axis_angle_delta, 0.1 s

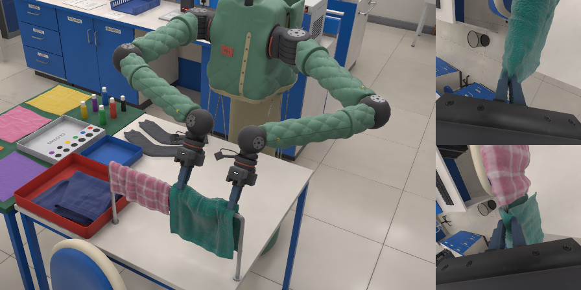R 947 223 292, 50 0 -86, -86 0 -50, 13. L 948 406 292, 50 0 -87, -87 0 -50, 6. Base. Camera 1940 863 1242, -74 -38 -56, -48 87 4

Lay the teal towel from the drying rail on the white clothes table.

right position: 0.0 0.0 0.1; rotation: 0.55 0.66 -0.52 0.1; gripper: 1.1
left position: -0.1 0.0 0.2; rotation: -0.10 -0.97 -0.24 0.1; gripper: 0.5
base: 0.0 0.0 0.0
